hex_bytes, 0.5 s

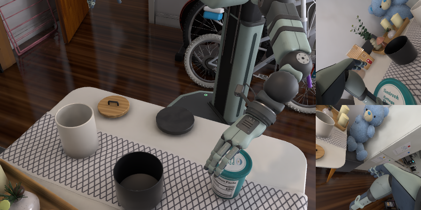R -183 415 1062, 0 100 0, -93 0 -36, 81, tips 13 -10 103, 18 89 104, 3 90 105, -11 90 102. L 145 533 451, -25 95 -17, 69 30 67, 81, tips 13 20 98, 17 -97 101, 3 -99 99, -10 -100 96. Camera 683, 0 64 77, 100 0 0

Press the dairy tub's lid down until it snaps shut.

8008008008008008000008008008008008008008008008008008008007F982D85A8007FE7F108C7FF76A8477FE87A8268008A783C8008A983D
